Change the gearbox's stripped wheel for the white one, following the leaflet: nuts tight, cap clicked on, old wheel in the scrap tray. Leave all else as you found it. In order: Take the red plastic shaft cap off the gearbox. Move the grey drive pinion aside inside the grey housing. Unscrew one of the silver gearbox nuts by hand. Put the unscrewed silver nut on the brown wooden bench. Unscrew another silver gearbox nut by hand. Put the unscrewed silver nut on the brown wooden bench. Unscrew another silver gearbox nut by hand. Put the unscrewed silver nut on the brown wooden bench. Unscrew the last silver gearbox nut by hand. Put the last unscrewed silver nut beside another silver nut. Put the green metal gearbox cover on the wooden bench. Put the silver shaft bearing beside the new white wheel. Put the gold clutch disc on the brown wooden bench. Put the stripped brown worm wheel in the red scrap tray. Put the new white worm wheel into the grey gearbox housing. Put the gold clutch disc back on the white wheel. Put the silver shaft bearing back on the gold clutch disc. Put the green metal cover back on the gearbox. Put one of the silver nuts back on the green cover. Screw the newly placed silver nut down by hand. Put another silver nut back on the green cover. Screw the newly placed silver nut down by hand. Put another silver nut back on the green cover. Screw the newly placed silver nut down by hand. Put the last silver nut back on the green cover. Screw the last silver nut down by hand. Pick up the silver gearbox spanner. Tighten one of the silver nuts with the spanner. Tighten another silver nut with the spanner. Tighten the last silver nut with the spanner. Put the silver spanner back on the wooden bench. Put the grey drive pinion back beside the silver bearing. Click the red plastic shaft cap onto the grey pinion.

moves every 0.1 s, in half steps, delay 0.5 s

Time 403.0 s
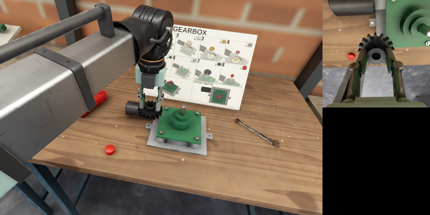C543 R504593349500600500599500485036e491538328

hold
hold
hold
hold
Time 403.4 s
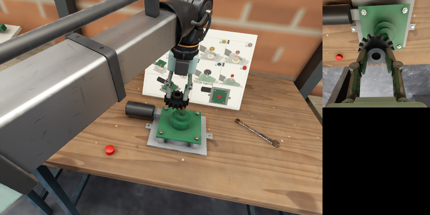C543 R524589353500600500599500485036e508535333

R500504500
R499510498
R499514498
R499516498
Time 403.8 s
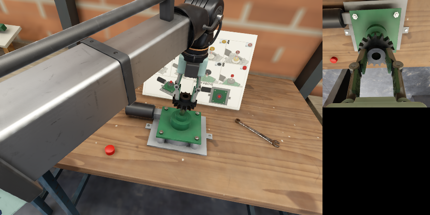C543 R526590354500600500599500485036e511536334

R500522500
R500526500
R500528500
R500524500
R500526500
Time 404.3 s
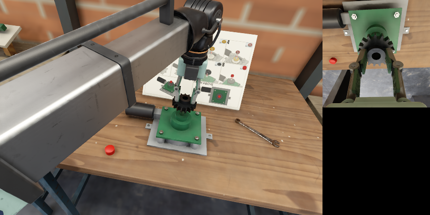C543 R526592354500600500599500485036e511538334

R500526500
R500524500
R500518500
R499512498
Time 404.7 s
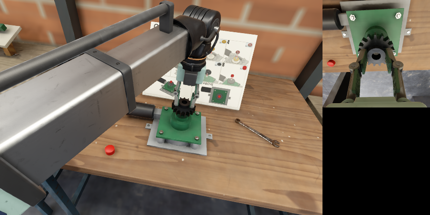C543 R526598354500600500599500485036e511542334

R499504498
hold
hold
R500502500500500500514
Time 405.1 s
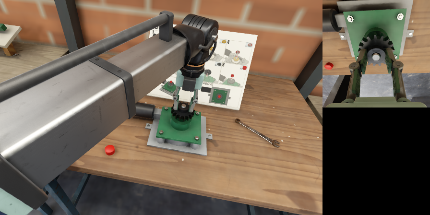C543 R526602354500600500599500485036e511546334

hold
hold
hold
R500496500
R500474500
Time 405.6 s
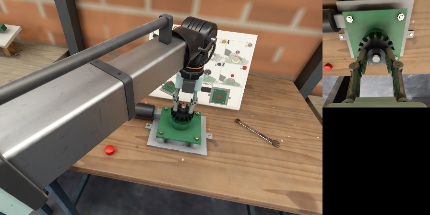C543 R526602354500600500599500485036e511546334

R497450499
R488438494
R472442488
R441464475
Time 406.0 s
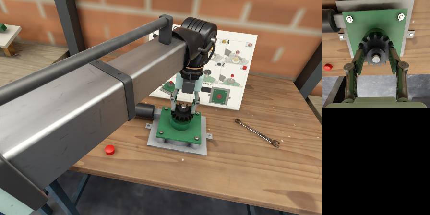C543 R526602354500600500599500485050e511547334

R412490461
R388516451
R375536446
R371552444
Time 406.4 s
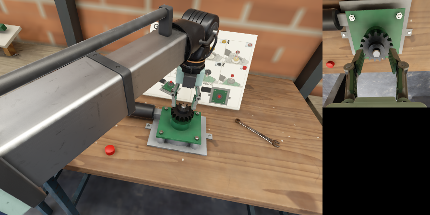C543 R524594353500600500599500485050e509540333

R371562444
R374568444
R376572445
R379576448
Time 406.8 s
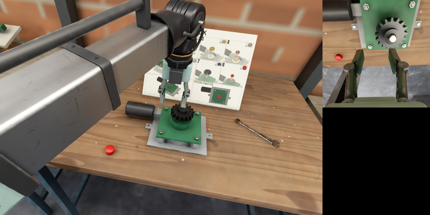C543 R509594346500600500599500485050e495540326

R385576451
R405570459
R430556469
R457538481
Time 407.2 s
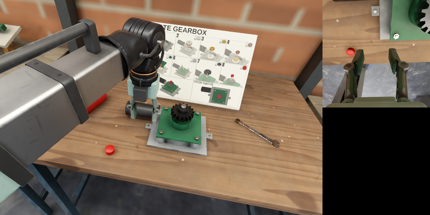C543 R491603339501600500599499485050e476549316

hold
hold
hold
hold
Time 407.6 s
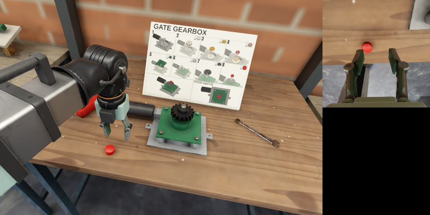C543 R473615331501600500599499485050e461559308

R500522500
R500542500
R500552500
R500546500
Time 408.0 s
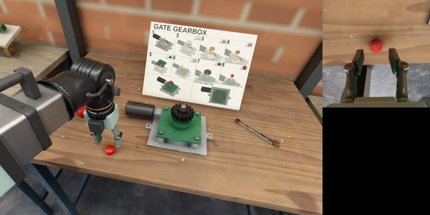C543 R469619330500600500599500485050e459561307

R500532500
R500522500500500500460
R500512500500500500460
R500506500500500500460
R500502500500500500468
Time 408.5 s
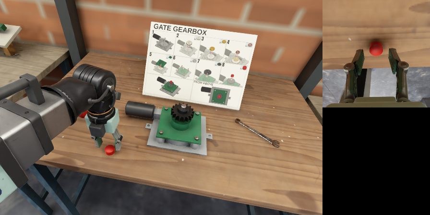C543 R469625330500600500599500485050e459566307

R500500500
R500490500
R500476500
R508456504
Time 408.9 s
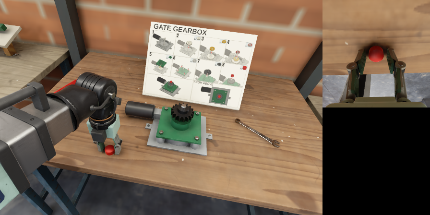C543 R469628330500600500599500485029e459568307

R520438508
R546420521
R573408532
R597406542
R614410548
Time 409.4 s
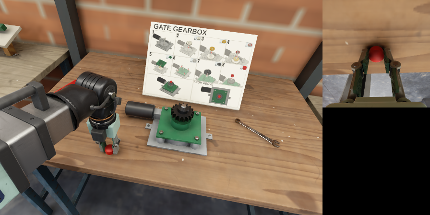C543 R469626330500600500599500485029e459566307

R623418554
R629424556
R632432557
R635440557
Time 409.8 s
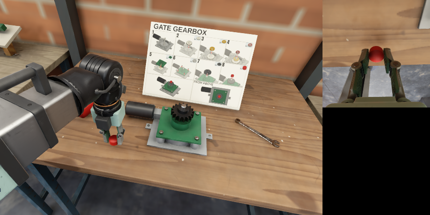C543 R479612334500600500599500485029e468555311

R635448557
R629460556
R611478547
R583494535
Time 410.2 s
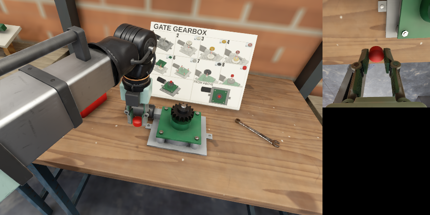C543 R496600341500600500599500485029e486544321

R548504520
R524504510
hold
R503500501
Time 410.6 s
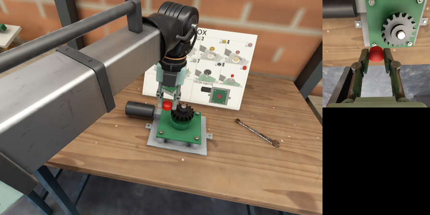C543 R517592350500600500599500485029e505538331

hold
hold
R500510500
R500518500
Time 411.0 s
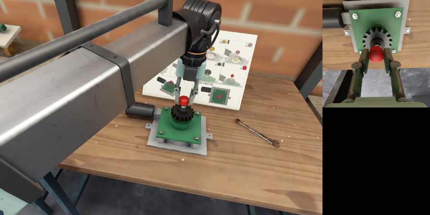C543 R526592354500600500599500485029e511538334

R500524500
R500524500
R500524500
R500524500
R500524500
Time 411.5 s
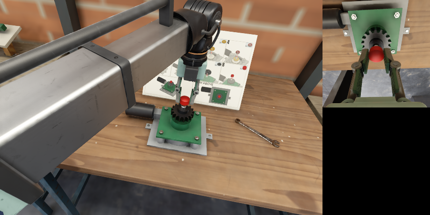C543 R526593354500600500599500485029e511539334

R500522500
R500514500
R500506500
R500500500
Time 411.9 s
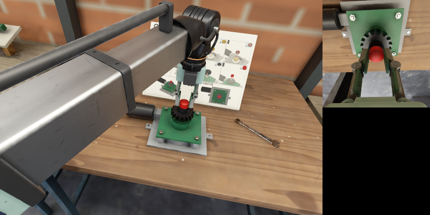C543 R526598354500600500599500485029e511543334

R500494500
hold
hold
hold
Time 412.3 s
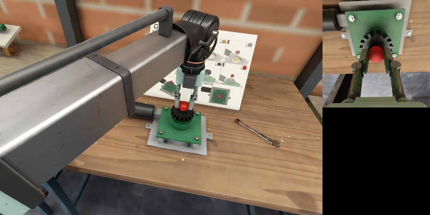C543 R526598354500600500599500485029e511543334

R500496500
R500500500500500500515
hold
hold
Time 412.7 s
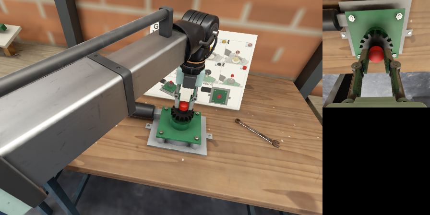C543 R526598354500600500599500485029e511543334

hold
R500498500
R499482498
R498460497500500500536
R497438485
R494422467
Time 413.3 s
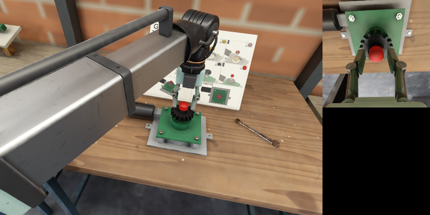C543 R526598354500600500599500485044e511543334

R492412440
R489410418
R487432414
R489458428
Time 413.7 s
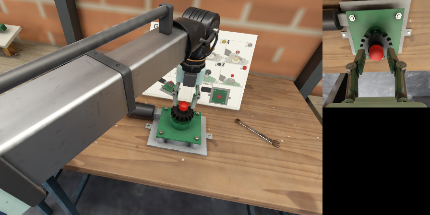C543 R526595353500600500599500485050e510539333

R492482454
hold
R499498491
hold
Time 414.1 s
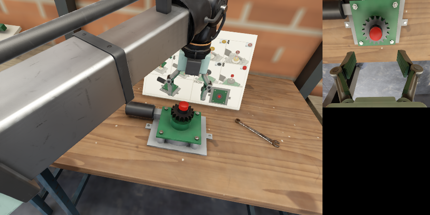C543 R524580342500600500599500485080e508527323

hold
hold
hold
hold
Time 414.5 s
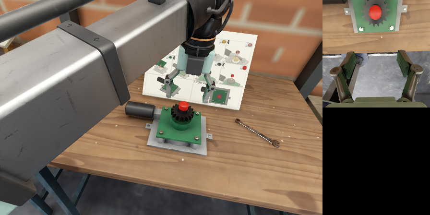C543 R523577337500600500599500485080e507525318

hold
hold
hold
hold
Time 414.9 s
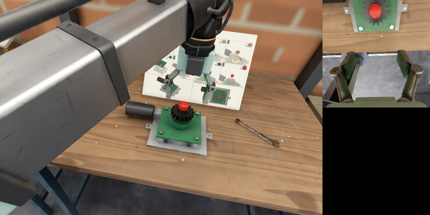C543 R523577336500600500599500485080e507525318

hold
hold
hold
hold
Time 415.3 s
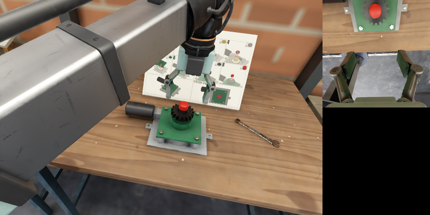C543 R523577336500600500599500485080e507525318

hold
hold
hold
hold
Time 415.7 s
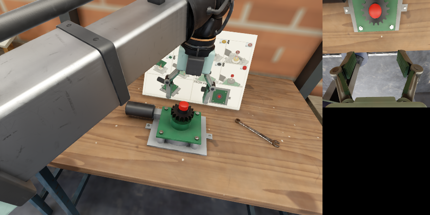C543 R523577336500600500599500485080e507525318

done
